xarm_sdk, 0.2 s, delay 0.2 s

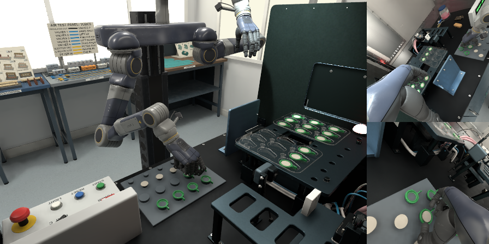R 455 -182 819, 0 0 -100, 91 42 0, 22, tips 17 21 106, 17 73 107, 6 44 73, -10 40 64, -21 39 58. L 310 211 1175, 0 0 -100, -89 47 0, 96, tips 15 12 123, 21 -106 124, 4 -106 125, -13 -107 122, -28 -104 102. Base. Camera 937 -563 1323, -72 54 -44, 60 80 0
right.set_servo_cartesian([454.7, -181.9, 819.4, 179.8, 0.0, 114.6])
right.set_gripper_position(198)
right.move_thumb(16.9, 21.0, 106.3)
right.move_index(17.0, 72.8, 107.4)
right.move_middle(6.5, 44.0, 72.9)
right.move_ring(-9.9, 40.1, 63.8)
right.move_little(-21.4, 39.4, 57.6)
left.set_servo_cartesian([310.4, 211.3, 1174.9, 179.9, 0.2, -117.7])
left.set_gripper_position(850)
left.move_thumb(15.0, 12.0, 123.1)
left.move_index(21.1, -105.7, 124.2)
left.move_middle(4.0, -106.2, 125.3)
left.move_ring(-12.5, -106.9, 121.5)
left.move_little(-28.1, -104.4, 102.2)
base.move(0.0, 0.0, 0.0)

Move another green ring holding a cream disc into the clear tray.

right.set_servo_cartesian([454.4, -180.8, 814.9, 179.8, 0.0, 114.1])
right.set_gripper_position(197)
right.move_thumb(16.4, 20.9, 107.0)
right.move_index(16.9, 72.8, 107.2)
right.move_middle(6.5, 43.8, 74.4)
right.move_ring(-10.0, 39.9, 65.1)
right.move_little(-20.8, 39.5, 59.2)
left.set_servo_cartesian([310.5, 211.3, 1174.8, 179.9, 0.2, -117.7])
base.move(-0.1, -0.3, 0.0)
